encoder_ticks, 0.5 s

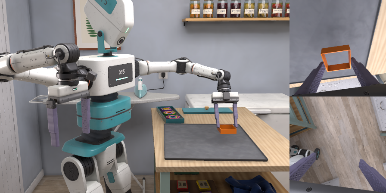R joints 36 108 -23 104 108 -100 7, 308 -522 1096, 0 0 -100, 0 -100 0, 128. L joints 91 52 -96 78 -72 63 -40, 592 263 957, 23 -39 -89, 87 48 1, 76. Torso joints 389. Base. Camera 975 -1213 1418, -49 85 -21, 87 50 -1
2456,3277,1790,3232,3276,909,2125,128,3080,2645,957,2936,1231,2765,1588,76,389,0,0,2048

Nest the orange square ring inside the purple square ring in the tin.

2456,3277,1790,3233,3276,910,2125,128,3072,2944,970,3185,1221,2784,1561,72,389,0,0,2048
